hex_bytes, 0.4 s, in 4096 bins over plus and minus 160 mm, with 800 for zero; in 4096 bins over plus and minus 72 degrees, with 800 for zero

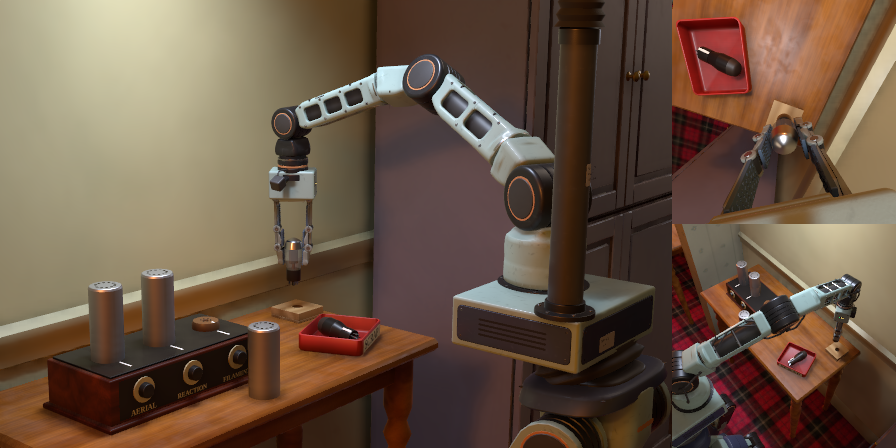R -86 523 2174, 1 100 1, -100 0 8, 37. Base. Camera 666, 0 21 98, 100 -1 0

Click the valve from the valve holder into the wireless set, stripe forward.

AB48C15767FA803BB3CA8800800800
